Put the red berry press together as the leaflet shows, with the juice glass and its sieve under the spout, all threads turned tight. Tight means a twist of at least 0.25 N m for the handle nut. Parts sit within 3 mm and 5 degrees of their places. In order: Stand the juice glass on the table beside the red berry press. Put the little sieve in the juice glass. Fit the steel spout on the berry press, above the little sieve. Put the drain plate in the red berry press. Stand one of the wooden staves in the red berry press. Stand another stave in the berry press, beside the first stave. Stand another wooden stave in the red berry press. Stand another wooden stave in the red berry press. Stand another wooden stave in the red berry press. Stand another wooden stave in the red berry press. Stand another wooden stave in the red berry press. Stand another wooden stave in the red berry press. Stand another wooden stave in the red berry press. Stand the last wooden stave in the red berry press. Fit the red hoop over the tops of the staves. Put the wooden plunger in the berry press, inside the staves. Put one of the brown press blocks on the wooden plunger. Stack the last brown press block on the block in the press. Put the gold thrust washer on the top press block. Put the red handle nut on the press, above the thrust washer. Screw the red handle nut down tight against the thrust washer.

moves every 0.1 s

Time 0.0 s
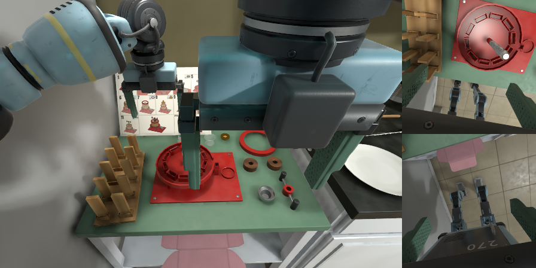C540 R513542280500600500600500499110e587502283 L471570353500600500600500499110e419533299 E500540

hold
R508500502500503500500
R521500505500507500500
R534500508500512500500
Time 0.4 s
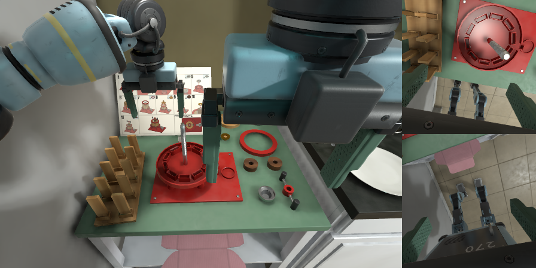C540 R519542281500600500600500492110e592503281 L471570353500600500600500499110e419533299 E500540

R543500511500516500500e540508483
R548500512500517500500e542510479
R549499512500517500500e541513478
R548499512500518500500e537514477
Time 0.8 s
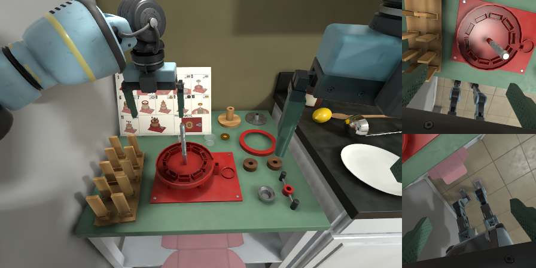C540 R540542286500600500594500466110e610508273 L471570353500600500600500499110e419533299 E500540

R548500512500518499500e534515477
R549500512500517499500e531515476
R548499512500517500500
R542500510500515500500
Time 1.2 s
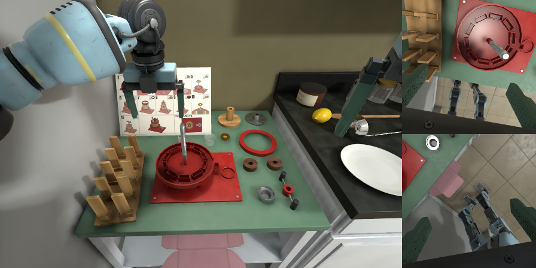C540 R561542291499600500582500442110e624515262 L471570353500600500600500499110e419533299 E500540

R533500508500512499500
R520500505500508499500
R507500502
hold
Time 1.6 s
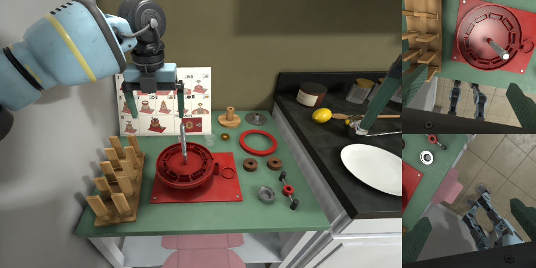C540 R568542292500600499576500435110e629519258 L471570353500600500600500499110e419533299 E500540

hold
hold
R500495499501500500500e499505506 L500494500
R500486498e498502507 L500484499501500500500e503490496
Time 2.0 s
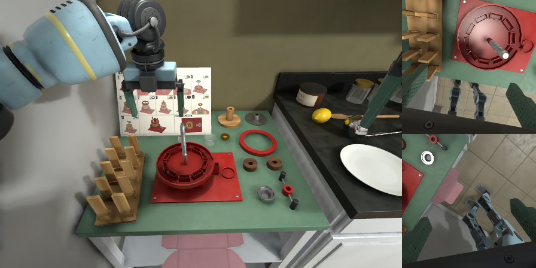C540 R568541293500600500576500435110e628521260 L471569354500600500600500499110e419534300 E500540

R500479498501500500500e497489501 L500476499502500500500e505482493
R499479499501500500500e498480495 L500477499e508478491
R499485500e498483495 L500486500e510483492
R500495503499500500500e498492498 L500499502498500500500e508493495
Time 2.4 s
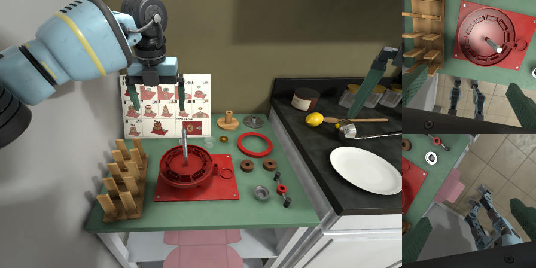C540 R568543300500600502576501435110e627524267 L471570361500600501600500499110e422535304 E500540

R501503504498500500500 L500508502e505502500
hold
hold
hold
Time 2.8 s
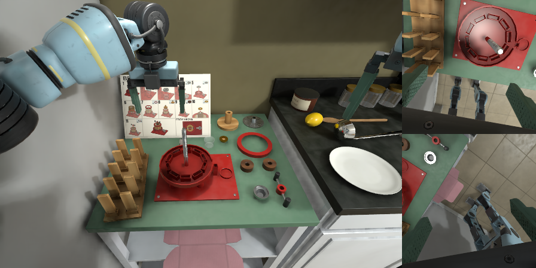C540 R568544301500600500576500435110e627524267 L471572362500600500600500499110e423536304 E500540

L500499499
B500499499
R500500501 B502494496
B504488493
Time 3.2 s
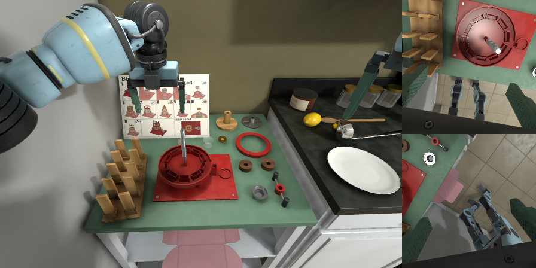C540 R569544301500600500576500435110e627524267 L472572362501600500600499499110e423536304 E500540

B506482489
B508477486
B510473483
B511470481
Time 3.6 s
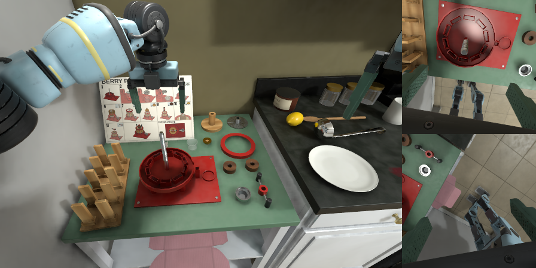C540 R568544301500600500576500435110e625524267 L471572362501600500600499499110e421536303 E500540

B511467479
B512465478
B512465478
B511466479
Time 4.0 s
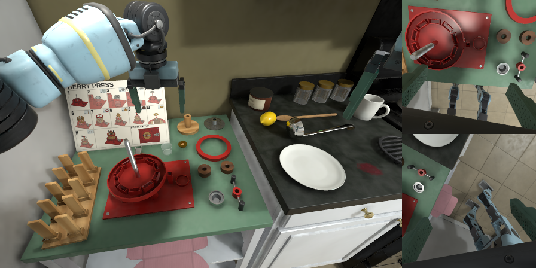C540 R568544301500600500576500435110e624524267 L471572362500600500600500499110e420535302 E500540

B511468480
B510471482
B509475484
B507480487
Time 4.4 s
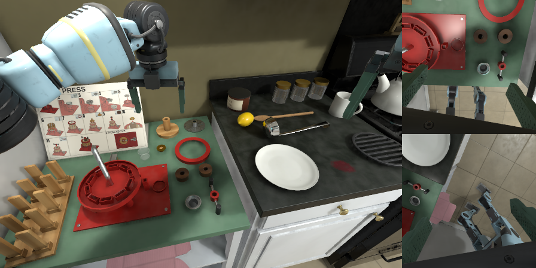C540 R568544301500600500576500435110e625524267 L471572362500600500600500499110e421535303 E500540

B505485490
B503491494
B502496498
B506494496
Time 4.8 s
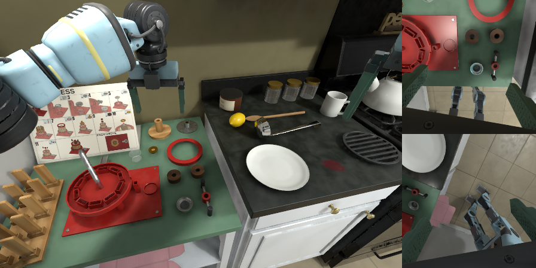C540 R568544301500600500576500435110e627524267 L471572362500600500600500499110e423535304 E500540

B515487490
B522481485
B522480485
B516484489
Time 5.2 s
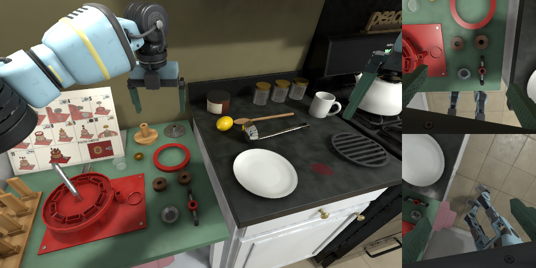C540 R568544301500600500576500435110e624524265 L471573361500600499600500499110e421535301 E500540

B507493495
B501499499
hold
B501499499
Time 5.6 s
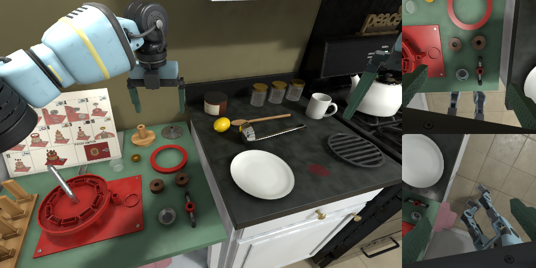C540 R569543301500600500576500435110e628524267 L472572362501600500600499499110e424535305 E500540

B503498498
B504496497
B505496497
B505496497
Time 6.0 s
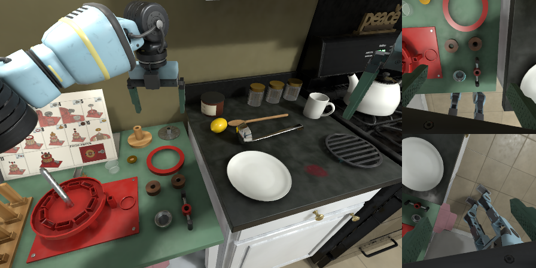C540 R568544301500600500576500435110e627524267 L471572362500600500600500499110e423536304 E500540

B505495497
B506494496
B507494495
B507494495
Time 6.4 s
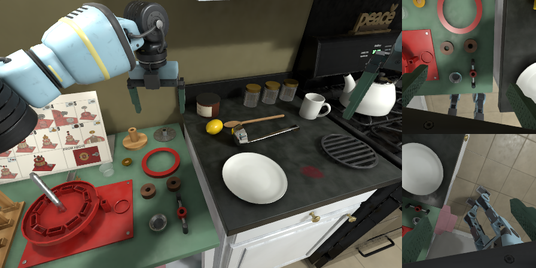C540 R568544301500600500576500435110e626524267 L471572362500600500600500499110e422535303 E500540

B507494495
B507494495
B507493495
B508493495
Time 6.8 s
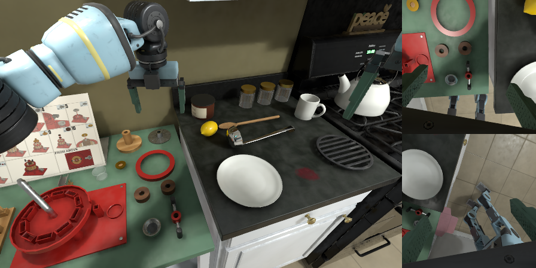C540 R568544301500600500576500435110e626524267 L471572362500600500600500499110e423535303 E500540

B508493495
B508493495
B508493495
B508493495
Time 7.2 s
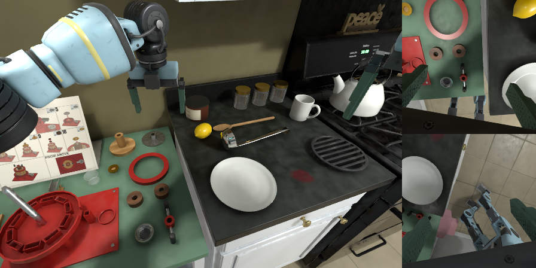C540 R568544301500600500576500435110e626524267 L471572362500600500600500499110e423535303 E500540

B507493495
B507494495
B506494495
B506495496
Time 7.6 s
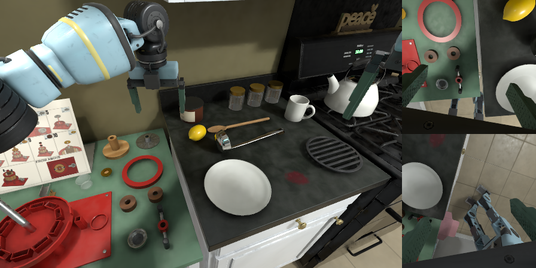C540 R568544301500600500576500435110e626524267 L471572362500600500600500499110e423535303 E500540

B506495496
B505495496
B504496497
B504497498
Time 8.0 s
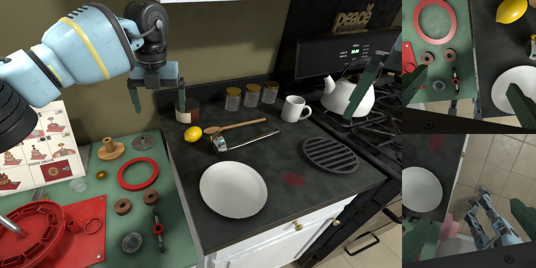C540 R568544301500600500576500435110e626524267 L471572362500600500600500499110e423535304 E500540

B504497498
R499500500 B503497498
hold
hold
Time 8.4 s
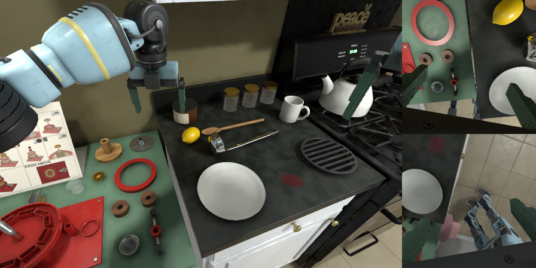C540 R568544301500600500576500435110e626524267 L471572361500600500600500499110e423535304 E500540

hold
B501499499
hold
B502498498
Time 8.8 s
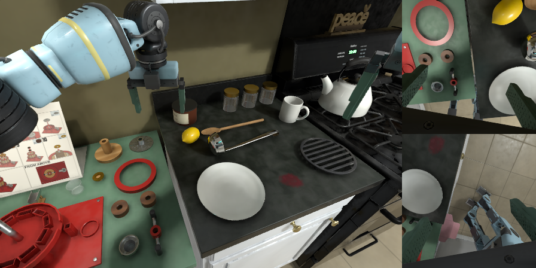C540 R568544301500600500576500435110e627524267 L471572362500600500600500499110e423535304 E500540

B503498498
B504497498
B504497498
B503497498
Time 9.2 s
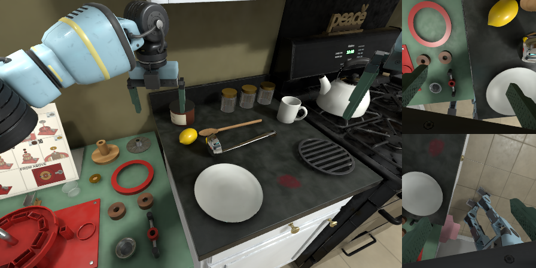C540 R568544301500600500576500435110e627524267 L471572362500600500600500499110e423535304 E500540

B503497497
B503497497
B503497498
B503497499
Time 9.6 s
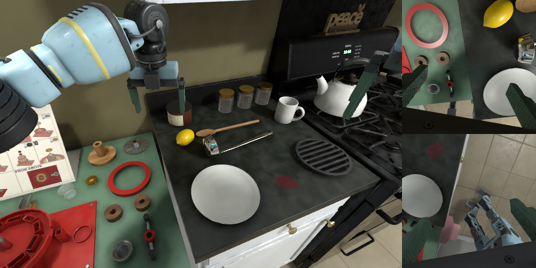C540 R568544301500600500576500435110e627524267 L471572362500600500600500499110e423535304 E500540

B502498499
hold
hold
hold
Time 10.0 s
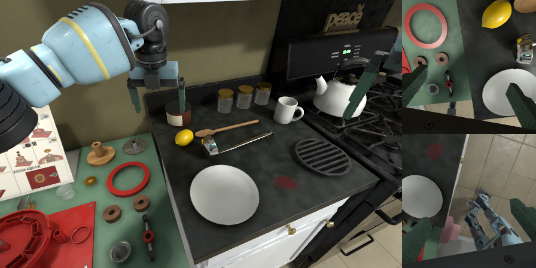C540 R568544301500600500576500435110e627524267 L471572362500600500600500499110e423535304 E500540

hold
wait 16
E504500
E524502
E555506
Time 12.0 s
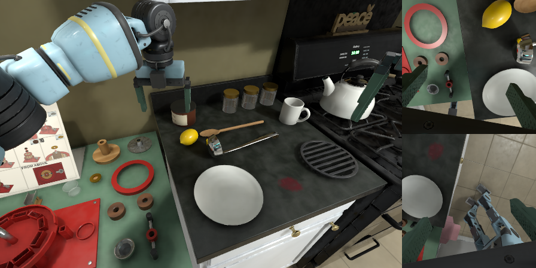C540 R572544297500600500572500431110e629524260 L479572363500600500600500494110e427535308 E503540

E586509
E603511
E600510
E576508
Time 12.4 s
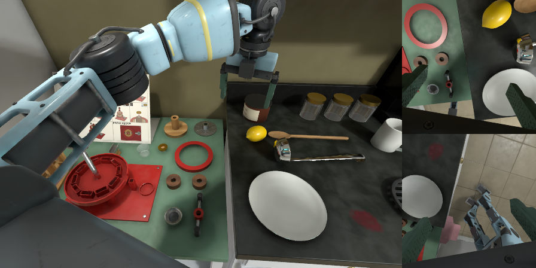C543 R594543261500600500538500407110e631523204 L535571359500600500589500454110e466534330 E527542

hold
hold
hold
hold
hold
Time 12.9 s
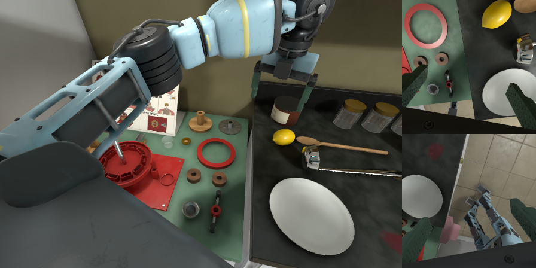C543 R597542252500600500528500404110e627523191 L548571355500600500583500445110e477534333 E533543

hold
hold
L490508505501492499460
L479517510502483499500
L470525515503475499500
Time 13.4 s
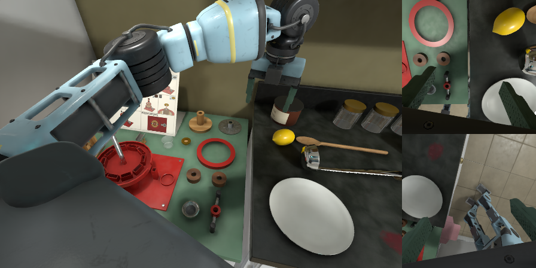C543 R597543252500600500528500404110e627523191 L542576358501600502592500460082e471536336 E533543

L466528518504471499500
L463530519504469499500
L462530518504468499500
L462530518504469500500
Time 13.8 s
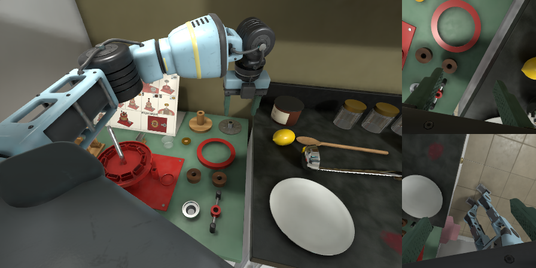C543 R597542252500600500528500404110e627523191 L526589367500600509600500507070e455543340 E533543

L461530518505469501500
L462529518505469501500
L461530518504468502500
L462530518503469503500
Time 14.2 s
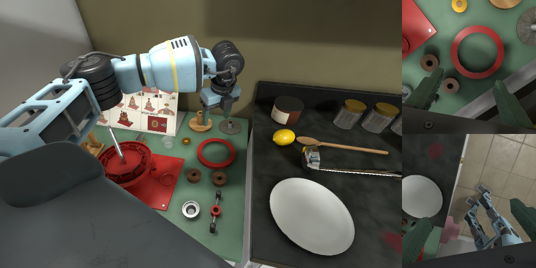C543 R597542252500600500528500404110e627523191 L509602375492599514585500553070e442549341 E533543

L462530518504469503500
L461530517504468503500
L460529517503468503500
L461529517502469504500
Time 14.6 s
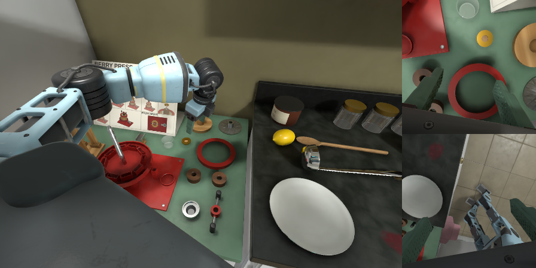C543 R597542252500600500528500404110e627523191 L492615383481597511550500586070e435555341 E533543

L461529516502469505500
L462529515502469505500
L462529515502469504500
L462529515501470504500
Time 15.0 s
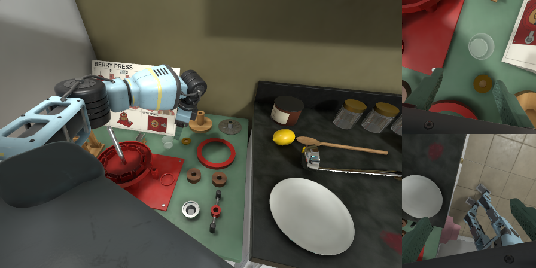C543 R597542252500600500528500404110e627523191 L475628390471596501504500600070e434561340 E533543

L463528515500471504500
L471523512500476504500
L478517509500482503500
L489508505500490501500
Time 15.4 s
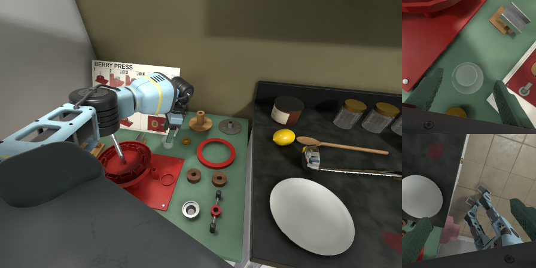C543 R597542252500600500528500404110e627523191 L463638395468594489471501596070e438566339 E533543

hold
hold
hold
L501511499501501501500
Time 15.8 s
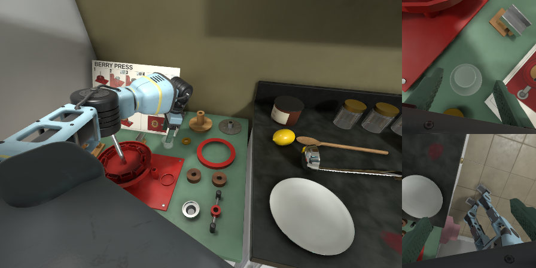C543 R597542252500600500528500404110e627523191 L463638395468594490470500595070e439566339 E533543

L502522498
L502527498
L500523500
L500514500
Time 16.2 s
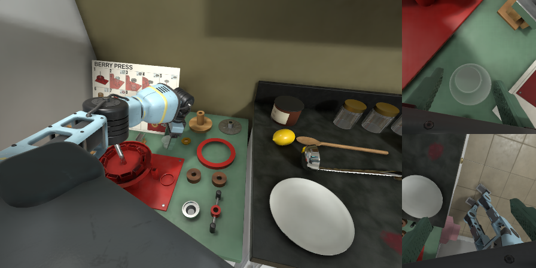C543 R597543252500600500528500404110e627523191 L464649394467594490471500596070e443571338 E533543

hold
hold
L500500500500500500472
hold
hold
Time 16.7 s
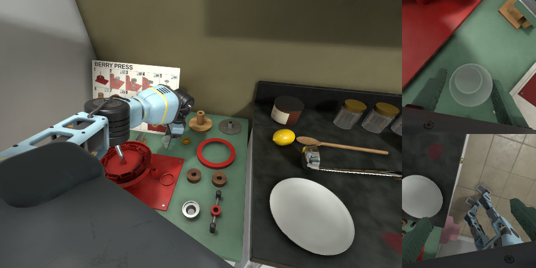C543 R597542252500600500528500404110e627523191 L464649394467594490471500596053e444572337 E533543

hold
hold
hold
hold
L500500500500500500490
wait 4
L500493500
L502487498
